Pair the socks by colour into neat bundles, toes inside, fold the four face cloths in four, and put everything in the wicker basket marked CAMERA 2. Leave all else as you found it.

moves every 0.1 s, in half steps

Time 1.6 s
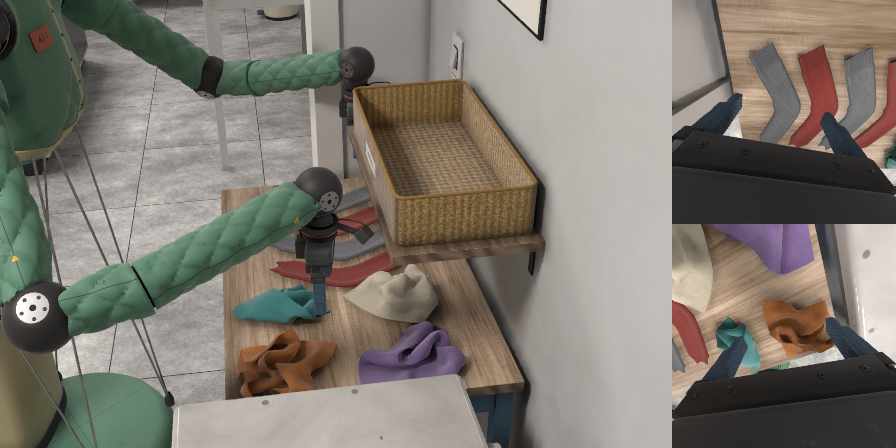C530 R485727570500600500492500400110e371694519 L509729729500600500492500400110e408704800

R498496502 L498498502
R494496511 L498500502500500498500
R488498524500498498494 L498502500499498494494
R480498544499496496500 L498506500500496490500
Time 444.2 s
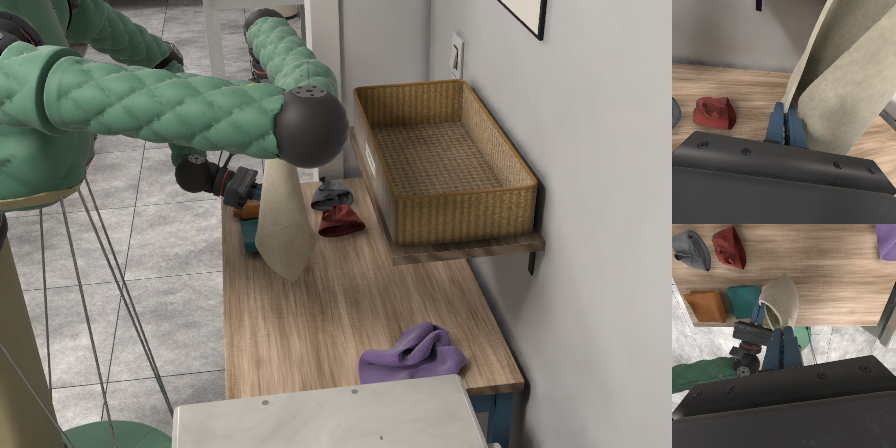C530 R463679648503600501532500405003e481619524 L465729664595526481480500402004e377689792

hold
hold
hold
hold
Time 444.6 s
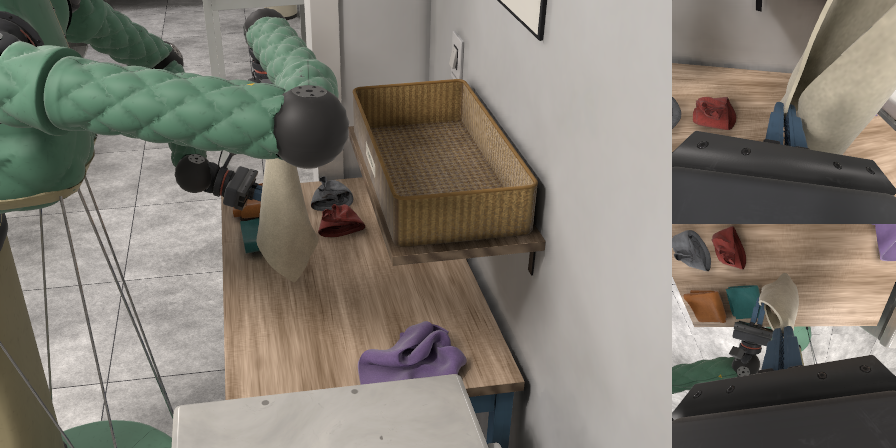C530 R463679648503600501532500405003e481619524 L465729664595526481480500402004e377689792

hold
hold
R496498494502496498500 L498494498502504502500
R496498490504492496500 L498488500506508504500
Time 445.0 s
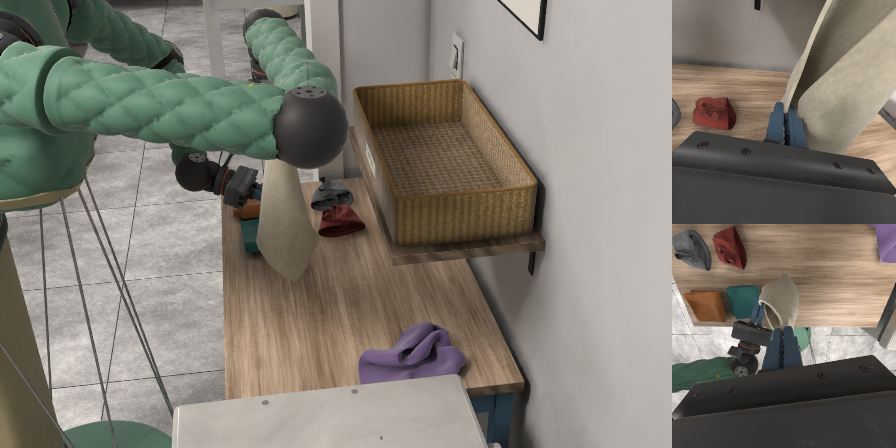C530 R463680648504600502534500406003e481619523 L465729665594527479478501402004e377689793

R496498484506488496500 L496482500510512508500
R496498478508484496500 L494478500512514512500
R494498476508480496500e486500462 L494478502514516512500
R492500476508480494500 L496478500514516512500e524452522
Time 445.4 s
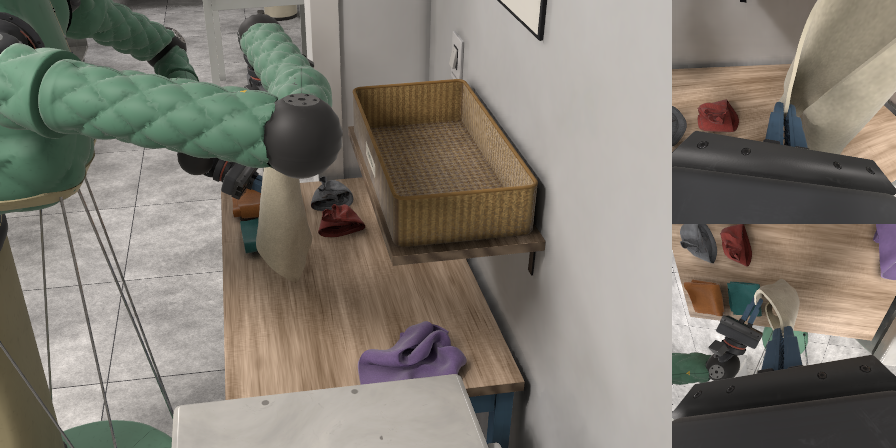C530 R463680644507600507545504411003e478619517 L464725665589537473468508406004e379681797

R494500478508480494500 L494478502514516512500e524448520
R494498478510480494500 L494476500514516512500
R492502476510480496500 L492482498514518512500
R492502476508480496500 L492480498514518514500
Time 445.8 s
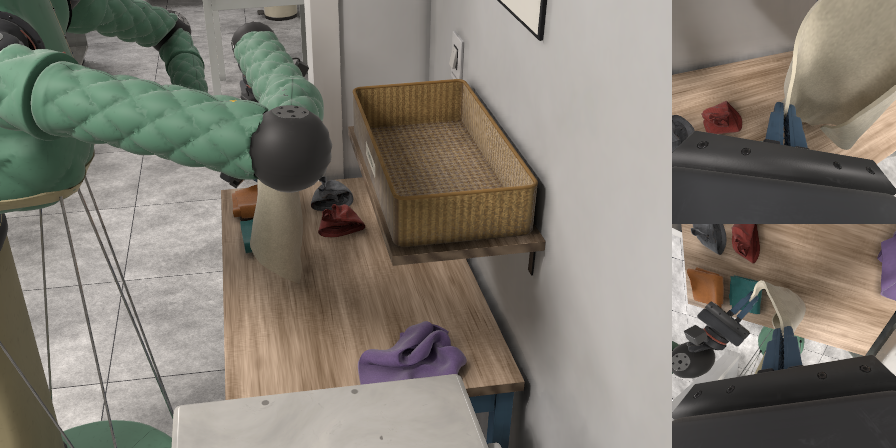C530 R462680639509598515558507419003e474620508 L463721665581548466455514412004e383671801

R494502476508480496500 L490480498514516514500
R492502476508480494500 L490480498514516512500
R492502476510480494500 L490482498514518512500
R492502476508480494500 L490482498514516512500
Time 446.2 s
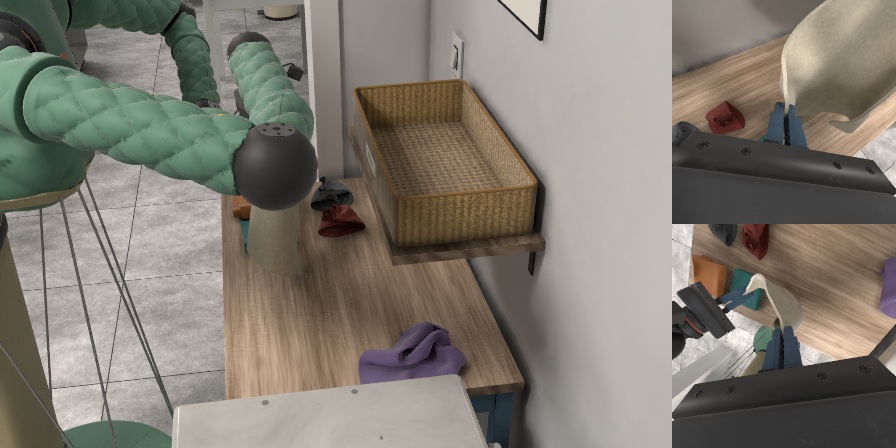C530 R461681635510597522569509429003e469622499 L461717666572558462444518419004e387662804

R490504474508480494500 L490482496514516514500
R490504474508480494500 L490482496514518514500
R490504476510480496500 L490482496514518512500e534452502
R492504476510480496500 L488484498514516512500
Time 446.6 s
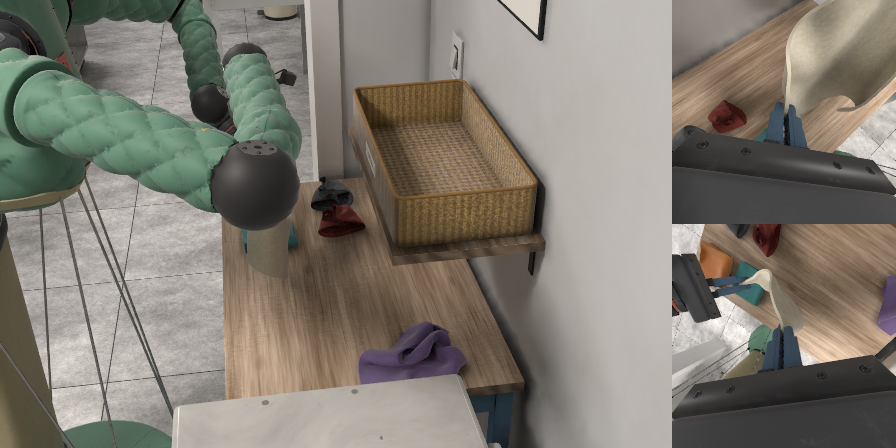C530 R459683630510595530580511440003e463624490 L459714665561568461433520429004e393653805

R492504474508480494500 L488484498514516514500
R490504474508480494500 L488486496514516514500
R488506474508480494500 L488484496514516512500
R488508474508480496500 L486486494514518512500
